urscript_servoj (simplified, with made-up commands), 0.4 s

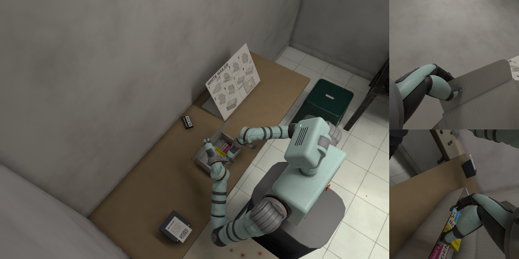R joints 30 23 -40 110 68 -83 -15, 405 -8 61, 31 0 -95, 1 100 0, 76, tips 12 -6 104, 17 83 105, 3 83 106. L joints 21 31 -30 126 1 -42 74, 492 62 252, 63 -56 -53, -64 1 -77, 0, tips 16 -36 103, 18 -47 105, 4 -43 106. Torso joints 286. Base. Camera 14 586 1542, 38 -35 -86, -74 -66 -6
right: servoj([0.5258, 0.4099, -0.6995, 1.9165, 1.1788, -1.4437, -0.2625])
right: rq_move(14)
right: set_thumb([0.012, -0.006, 0.104])
right: set_index([0.017, 0.083, 0.105])
right: set_middle([0.003, 0.083, 0.106])
left: servoj([0.3679, 0.5344, -0.5244, 2.1916, 0.0224, -0.7303, 1.2932])
left: rq_move(255)
left: set_thumb([0.016, -0.036, 0.103])
left: set_index([0.018, -0.047, 0.105])
left: set_middle([0.004, -0.043, 0.106])
set_torso([0.286])
set_base([0.000, 0.000, 0.0000])

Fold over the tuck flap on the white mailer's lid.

right: servoj([0.5295, 0.4088, -0.6990, 1.9098, 1.1818, -1.4428, -0.2657])
right: set_thumb([0.013, -0.005, 0.104])
right: set_index([0.018, 0.084, 0.105])
right: set_middle([0.004, 0.083, 0.106])
left: servoj([0.1608, 0.2850, -0.4069, 2.0061, -0.5742, -0.1032, 1.1352])
left: set_thumb([0.013, -0.046, 0.099])
left: set_index([0.017, -0.035, 0.100])
left: set_middle([0.004, -0.035, 0.102])
set_base([0.000, 0.000, -0.0003])
